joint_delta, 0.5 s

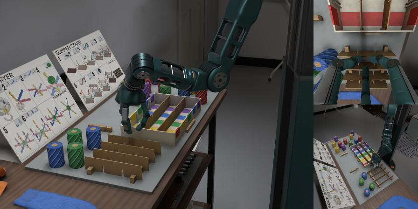R joints -27 18 96 -39 -100 -116, 477 125 104, 0 0 -100, -65 76 0, 24, tips 0 -20 153, 17 10 152, -18 10 152. Torso joints 718. Base. Camera 341 1418 729, 4 -92 -39, -100 -3 -2

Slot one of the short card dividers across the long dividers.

R501481464507547531500t500500500i500500500m500500500 B500500500
